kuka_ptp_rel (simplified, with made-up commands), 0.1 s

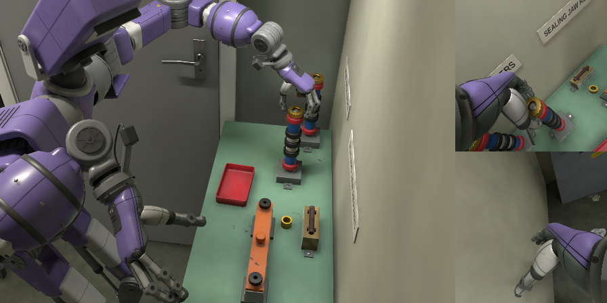R joints 42 94 13 144 63 -106 162, 396 -376 1258, 85 7 -52, -7 -97 -25, 96, tips 15 -12 123, 21 106 124, 4 106 125, -13 107 122. L joints 117 71 -101 97 83 -49 15, 544 343 1031, -1 0 -100, -97 24 1, 50, tips 15 -14 124, 23 -79 126, 6 -79 126, -10 -40 66. Torso joints 473. Base. Camera 519 -823 1852, -11 75 -65, 99 15 0

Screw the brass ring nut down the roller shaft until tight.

R: PTP_REL {A1 0.06, A2 -0.09, A3 0.00, A4 0.02, A5 -0.02, A6 -0.09, A7 -0.06}
L: PTP_REL {A1 -0.14, A2 -1.04, A3 0.20, A4 2.30, A5 -7.20, A6 -5.05, A7 14.45}
L: GRIP(50.1)
